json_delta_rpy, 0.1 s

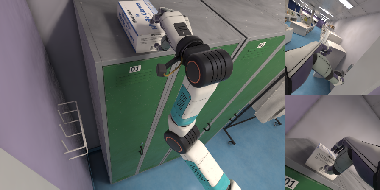R 507 -421 1866, 52 -54 -67, 46 -48 75, 54, tips 15 12 122, 21 81 123, 4 82 122, -12 83 120, -28 86 105. L 395 254 1797, 82 -46 -33, -53 -84 -14, 93, tips 15 10 122, 21 -103 119, 4 -105 123, -13 -106 119, -28 -102 98. Camera 395 29 2143, 16 -61 -78, -91 -39 12

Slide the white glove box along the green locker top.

{"right": {"position": {"x": 2.1, "y": -2.7, "z": -2.9}, "rotation": {"roll": 0.4, "pitch": 0.7, "yaw": -0.1}, "grip": 0.59, "index": {"index_x": 0.3, "index_y": 1.1, "index_z": 0.0}, "middle": {"middle_x": 0.0, "middle_y": 1.1, "middle_z": 0.3}}}
